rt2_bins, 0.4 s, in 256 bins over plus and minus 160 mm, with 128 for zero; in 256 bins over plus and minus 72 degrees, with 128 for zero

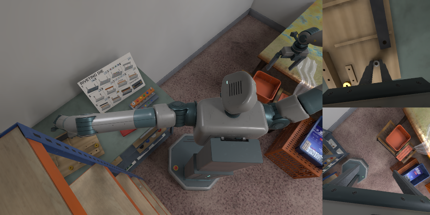R 452 -413 314, 0 0 -100, 0 -100 0, 128. L 65 920 22, 0 0 -100, 87 49 -1, 23. Base. Camera -273 287 1253, 42 4 -91, 4 -100 -3

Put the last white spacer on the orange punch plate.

0 128 128 128 128 128 128 0 142 111 180 128 127 125 254 128 128 128
